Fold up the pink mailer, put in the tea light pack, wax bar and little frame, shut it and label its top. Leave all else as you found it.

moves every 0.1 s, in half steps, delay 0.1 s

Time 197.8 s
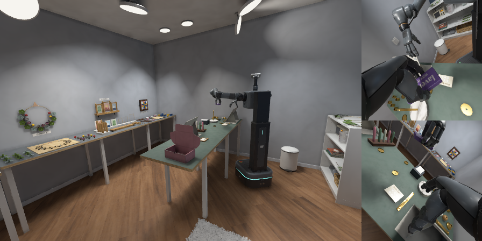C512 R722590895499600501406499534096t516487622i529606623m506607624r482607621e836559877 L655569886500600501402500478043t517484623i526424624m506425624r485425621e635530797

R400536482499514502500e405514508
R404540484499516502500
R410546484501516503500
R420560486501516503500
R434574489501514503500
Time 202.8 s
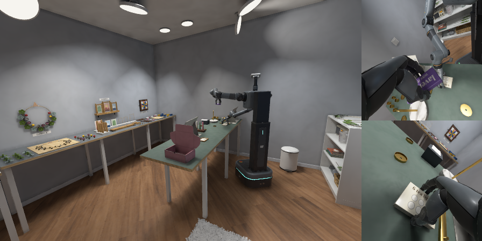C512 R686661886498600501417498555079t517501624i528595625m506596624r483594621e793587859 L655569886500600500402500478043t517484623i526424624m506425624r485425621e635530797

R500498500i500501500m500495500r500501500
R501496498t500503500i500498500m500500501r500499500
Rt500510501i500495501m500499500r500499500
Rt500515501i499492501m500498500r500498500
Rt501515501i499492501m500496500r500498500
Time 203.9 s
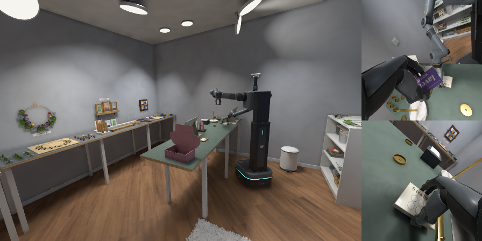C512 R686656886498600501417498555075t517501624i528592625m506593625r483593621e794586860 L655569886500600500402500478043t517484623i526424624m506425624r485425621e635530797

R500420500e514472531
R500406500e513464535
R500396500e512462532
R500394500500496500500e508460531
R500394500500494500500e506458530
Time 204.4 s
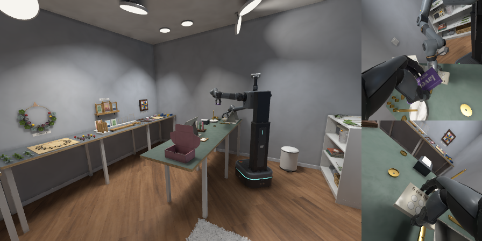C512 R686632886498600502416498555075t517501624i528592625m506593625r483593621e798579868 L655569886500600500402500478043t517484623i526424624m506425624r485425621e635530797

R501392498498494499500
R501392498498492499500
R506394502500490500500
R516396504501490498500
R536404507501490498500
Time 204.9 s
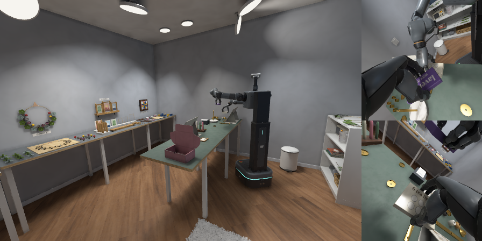C512 R687604886498600501412498548075t517501624i528592625m506593625r483593621e800568875 L655569886500600500402500478043t517484623i526424624m506425624r485425621e635530797

R556414510500490500500e549462524
R574426514500488500500
R583434518498488499500
R589440520498488499500
R591448520501488498500
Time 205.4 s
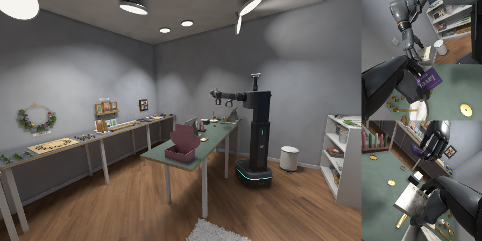C512 R705582889498600501408498539075t517501624i528592624m506593625r483593621e814559880 L655569886500600500402500478043t517484623i526424624m506425624r485425621e635530797

R595458520501486498500
R599468519498486499500
R603478521498486499500
R604484523499486497500
R604490523499486497500
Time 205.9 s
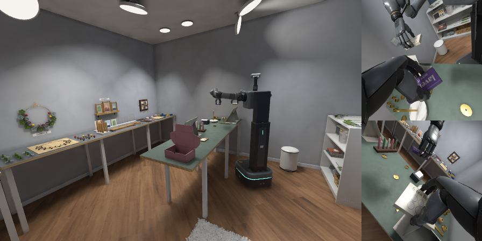C512 R731573894498600501403498526075t517501624i528592624m506593625r483593621e837556878 L655569886501600500402501478043t517484623i526424624m506425624r485425621e635530797

R605492521499486497500
R605494521499484497500
R604496523498484499500
R606496524498486499500
R609496523499486497500e565484449
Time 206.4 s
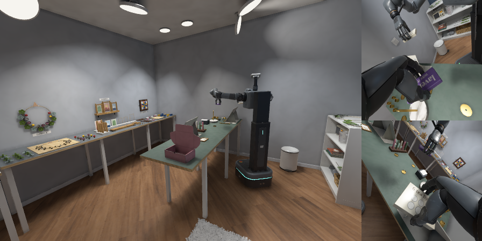C512 R759571900499600501401499512075t517501624i528592624m506593625r483593621e858555867 L655569886501600500402501478043t517484623i526424624m506425624r485425621e635530797

R607496522499486497500e556480452
R606496524498486499500
R604496523498486499500
R592498521499488497500
R555500512
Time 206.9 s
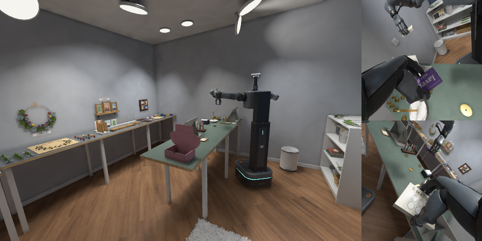C512 R787569905499600500400499498075t517501624i528592624m506593625r483593621e873551854 L655569886500600500402501478043t517484623i526424624m506425624r485425621e635530797

R518500504500498500500 Li500506499r499502499
R499500502
hold
hold
hold
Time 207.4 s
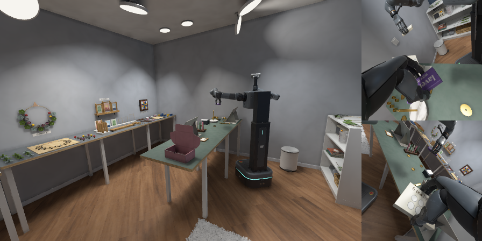C512 R791569906499600500400499496075t517501624i528592624m506593625r483593621e875551852 L655569886500600500402500478043t517484623i526424624m506425624r485425620e635530797

B499500499
B496500498
Rt500513500i500492501m500496499r500497501 B492500496
B488500496
Lt501486498i500506499r499501500 B485500496
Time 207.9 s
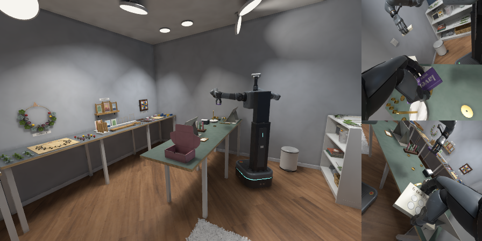C512 R793569904500600500400500498075t517501624i528592625m506593625r483592621e876551848 L657570886500600500402500480043t517484623i526424624m506425624r485425620e635530797

Ri500492501m500497500r500499500 B481500496
B477500494
B473500494
B470500494
R501498496 B466499492
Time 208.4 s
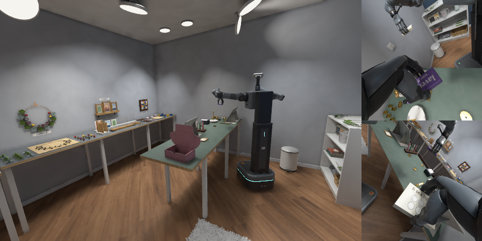C512 R801569890499600500400499503075t516501624i528592625m506593625r483593621e880551832 L664569879500600500401500485043t517484623i526424624m506425624r485425621e637530792

B463499490
B459499487
B456499482
B453499479
B450500477
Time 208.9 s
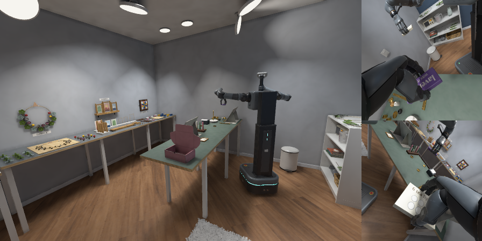C512 R809569865500600500400500509075t516501624i528592625m506593625r483593621e885551803 L672569863500600500400500492043t517484623i526424624m506425624r485425621e640530779

R501498496 L501498498 B448500474
L501498498 B445500472
B442500470
B440500468
B437501465
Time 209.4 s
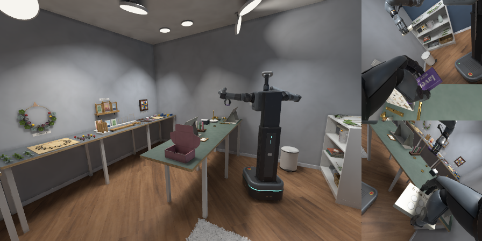C512 R820569830499600500402499519075t516501624i528592625m506593625r483593621e888551762 L683569842500600500400500502043t517484623i526424624m506425624r485425621e642530762

B435501464
B433502463
B432502464
B430502463
B428502464
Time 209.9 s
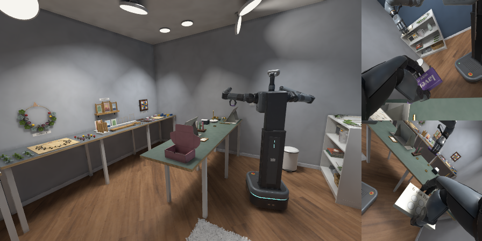C512 R828569786499600500405499532075t516501624i528592625m506593625r483593621e887551710 L694569816500600500401500515043t517484623i526424624m506425624r485425621e643530743

B427502462
R499498497t502514501 B426502461
B425502461
B425503460
B424503460
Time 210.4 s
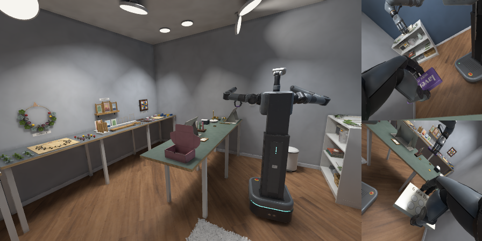C512 R830569737500600501411499545075t517502624i528593625m506593625r483593621e878551654 L702569786500600500404500529043t517484623i526424624m506425624r485425621e641530720

B424503461
Li501506499r499501500 B424503463
Li501506499r499501500 B424503462
Li501506500r499502500 B424503462
B425503463
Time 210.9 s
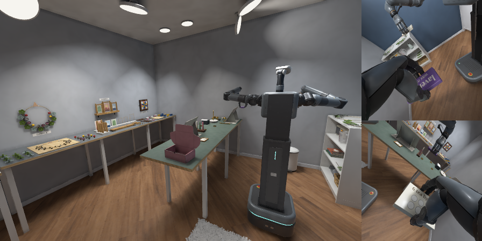C512 R825569686500600501419499558075t517502624i528593625m506593625r483593621e860551596 L706569753500600500410500543043t517484623i526424624m506425624r485425621e635530698

B426503463
B427503464
B428503464
B429503464
B431502466
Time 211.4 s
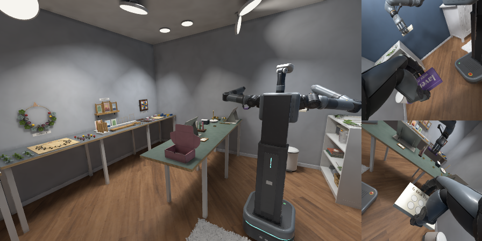C512 R813569638500600501428499569075t517502624i528593625m506593625r483593621e834551544 L705569722500600500417500556043t517484623i526424625m506425624r485425621e627530677

Rt500513500i500492500 B432502467
B433503465
B436503466
R485490467503500499500 B437502469
L465494481 B440502473
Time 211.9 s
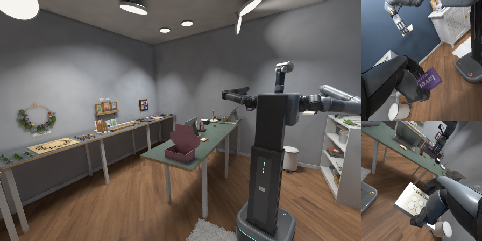C512 R798570597499600500438500578075t517501624i528592625m506593625r483593621e804549497 L704569695499600500425500567043t517484623i526424625m506425624r485425621e615525657

L467506503 B443502473
L478512513e513532517 B445502469
R508504503 L487506501e516538521 B449502474
L485496488e517544523 B452501477
L478494485e518548526 B455501478
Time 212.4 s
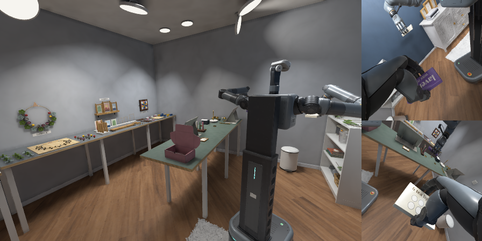C512 R779569565500600500446500584075t517501624i528592625m506593625r483593621e774549464 L694570673499600499433500574043t517484623i526424625m506425624r485425621e603521642

Le516552525 B457501480
R496502505 L477504504 B459501485
L477504504498498499500e515550523 B463501486
R498500499 Le517550523 B468501485
B470501482
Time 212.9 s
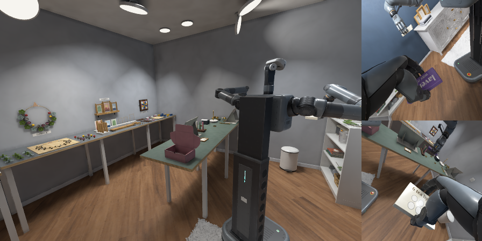C512 R761568545501600500452500588075t517501624i528592625m506593625r483593621e751549443 L683568658500600499437500578043t517484623i526424625m506425624r485425621e593519632

B475501486
L521488467 B480500491
L509482465 B484500492
R501500468 L491482478 B487500492
L481492499502498494500 B490500494
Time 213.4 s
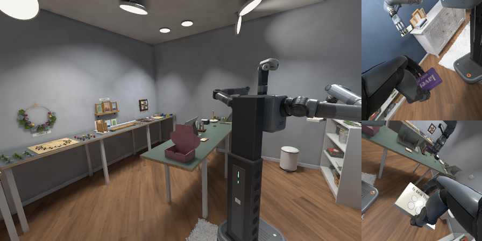C512 R755569531500600500456500590075t517501624i528592625m506593625r483593621e733549426 L682569646498600499442499581043t517484623i526424625m506425624r485425621e589519627

L484500513 B493500497
R505506504
Li501506499r499502500 B498500498
Li501506499r499502500 B496500496
L488488485503500499500i501506499r499502500 B491500494
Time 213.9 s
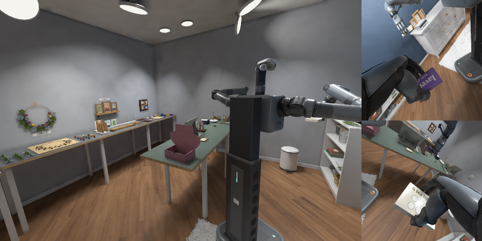C512 R752569531500600499457501590075t517501624i528592625m506593625r483593621e729549423 L680570648499600498442501581043t517484623i526424625m506425624r485425621e587519626

R493498472504502501500 B487500494
R493498478 L481486487 B483500494
B479500494
Li501506499r499502499 B476500493
R503504491 Li501506499r499502499 B472500493
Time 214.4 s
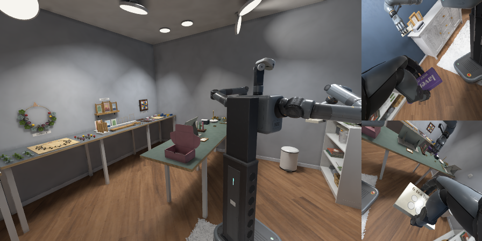C512 R744569521500600500460500591075t517501624i528592625m506593625r483593621e720549416 L676569640499600499445500583043t517484623i526424625m506425624r485425621e583519623

R501502485 Li501506499r499502499 B469500491
Li501506499r499501500 B462500490
R494502515 L491508512i501506499r499501500 B459500487
R494496545 L497520537i501506499r499501500e509532510 B458501485
L502528541i501506499r499501500e506524507 B456501485
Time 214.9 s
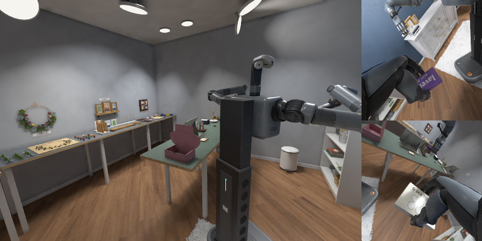C512 R728569502499600502464498593075t517501624i528592625m506593625r483593621e705551410 L664566624500600501448499585043t517484623i526424625m506425624r485425621e574526619

R502500524 L505516521i501506499r499501500e505514504 B454501485
R499500491501500498500 L503496491i501506499r499501500 B450501484
Li501506499r499502500 B446501481
L497490480i501506499r499502500 B443501479
R496500499 L498502499i501506499r499502500 B441501480
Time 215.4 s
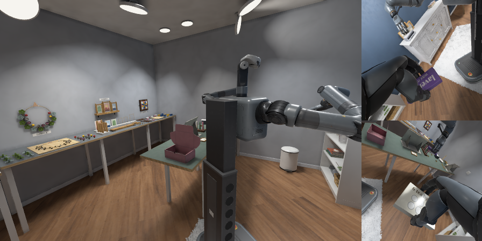C512 R704569486500600500470500595075t517501624i528592625m506593625r483593621e677551394 L649568612500600500454500589043t517484623i526424624m506425624r485425621e559530610

Li501506499r499502500 B439501480
L498508510i501506500r499502500 B437501480
Li501506500r499502499 B434501478
Li501506499r499502499 B432502476
Li501506499r499502500 B431502475
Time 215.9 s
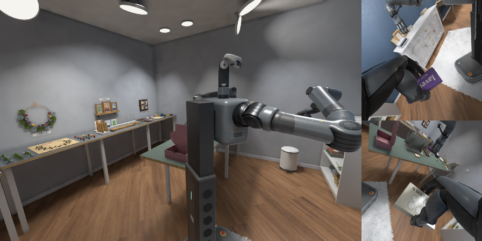C512 R672569466500600500478500597075t517501624i528592625m506593625r483593621e638551375 L627569595500600499461501592043t517484623i526424625m506425624r485425621e538530600

Li501506499r499501500 B429502476
R498500506t502514501i500492501r499498500 Li501506499r499501500 B428502478
Li501506499r499502500 B426502477
Li501506499r499502500 B426502476
Li501506499r499502500 B425502475
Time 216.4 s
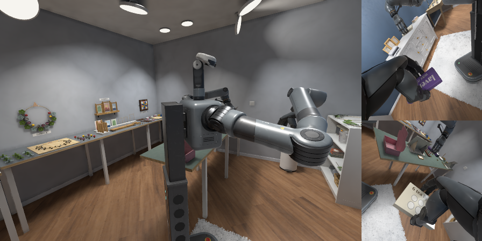C512 R633569443500600500487500599075t517502624i528593625m506593625r483593621e591551356 L601569577500600500470500595043t517484623i526424624m506425624r485425621e513530589

Li501506499r499502499 B425502474
Li501506499r499502499 B424502475
Li501506500r499502500 B423502475
Li501506500r499501500 B424502475
Rt500513501i500492501r499498500 Li501506499r499501500 B425502475
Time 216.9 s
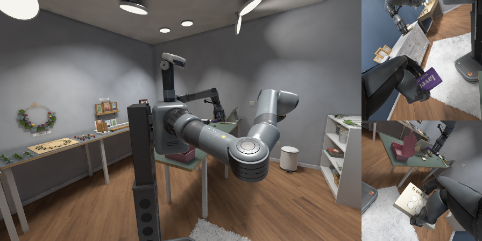C512 R590569423500600500497500600075t518502624i528593625m506593625r483593621e539551341 L571569559500600500479500598043t517484623i526424625m506425624r485425621e485530581

Li501506499r499502500 B425502474
Li501506499r499502500 B425502475
Li501506499r499502500 B426502476
Rt500514500i500492500r499498500 Li501506499r499502499 B427502476
Li501506499r499502499 B430502477
